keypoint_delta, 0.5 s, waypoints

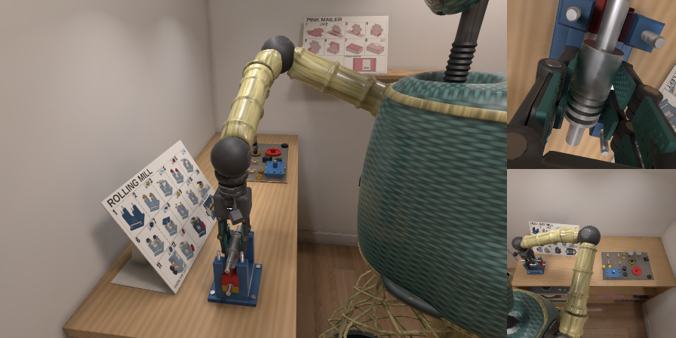R -52 481 574, 0 100 0, -99 0 14, 33. Base. Camera 624, -1 44 90, 100 1 0

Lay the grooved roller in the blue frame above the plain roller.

R499517500490500502510500499
